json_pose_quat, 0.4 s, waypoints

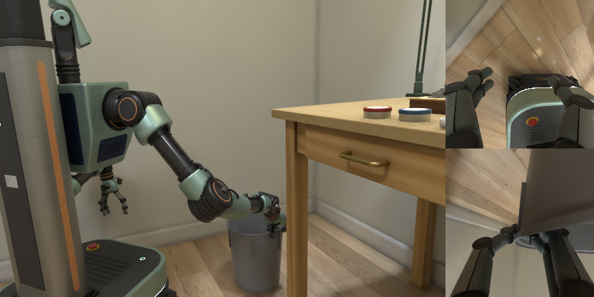R 521 -519 250, 67 -4 -74, -6 99 -11, 0, tips 0 -7 144, 12 10 145, -12 5 146. L 349 187 308, -1 -15 -99, 2 -99 15, 93, tips 0 57 146, 12 -53 147, -12 -53 147. Camera -653 -830 855, 88 42 -21, 42 -91 -5
{"right": {"position": [0.521, -0.519, 0.250], "rotation": [0.356, -0.048, 0.932, -0.042], "gripper": 0.000, "thumb": [0.000, -0.007, 0.144], "index": [0.012, 0.010, 0.145], "middle": [-0.012, 0.005, 0.146]}, "left": {"position": [0.349, 0.187, 0.308], "rotation": [0.075, 0.997, 0.010, -0.007], "gripper": 0.093, "thumb": [0.000, 0.057, 0.146], "index": [0.012, -0.053, 0.147], "middle": [-0.012, -0.053, 0.147]}}

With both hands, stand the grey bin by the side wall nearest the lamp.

{"right": {"position": [0.499, -0.478, 0.249], "rotation": [0.353, -0.009, 0.934, -0.056], "thumb": [0.000, 0.022, 0.125], "index": [0.012, -0.012, 0.134], "middle": [-0.012, -0.020, 0.131]}, "left": {"position": [0.368, 0.134, 0.297], "rotation": [0.193, 0.981, 0.022, -0.010], "gripper": 0.080, "thumb": [0.000, 0.053, 0.146], "index": [0.012, -0.045, 0.147], "middle": [-0.012, -0.045, 0.147]}}
